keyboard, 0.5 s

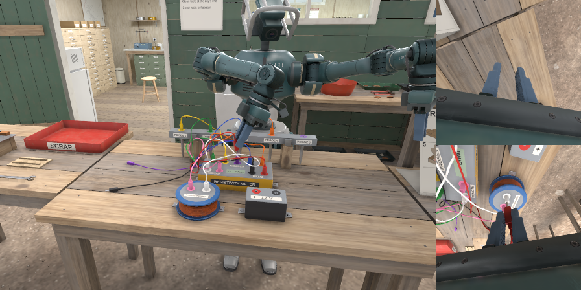R 61 323 764, -42 90 -12, 30 1 -95, 12. L 534 268 685, 12 99 -11, -68 1 -73, 26. Base. Camera 539, 0 40 92, 100 0 0

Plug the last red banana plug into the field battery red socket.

R> d29 f18 s15 k2 q10 j4 x12
